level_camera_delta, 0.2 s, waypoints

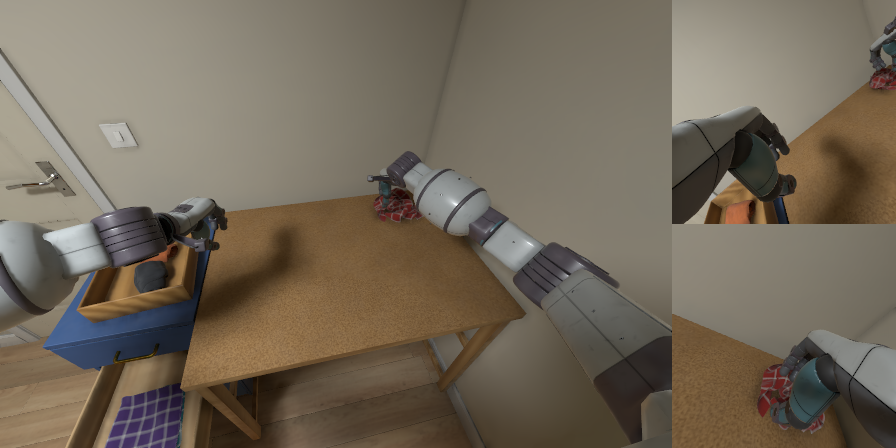R 191 577 817, 1 99 14, 5 -14 99, 49, tips 21 24 153, 30 93 155, 5 93 155. L -314 458 479, 0 94 33, 0 33 -94, 36, tips 21 -30 153, 30 -86 155, 6 -86 155. Base. Head -12 41. Camera 1507, 0 66 75, 100 0 0

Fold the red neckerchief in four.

R527510513501500500501t500500500i500500500m500500500 L500500500500500500501t500500500i500500500m500501500 B500500500
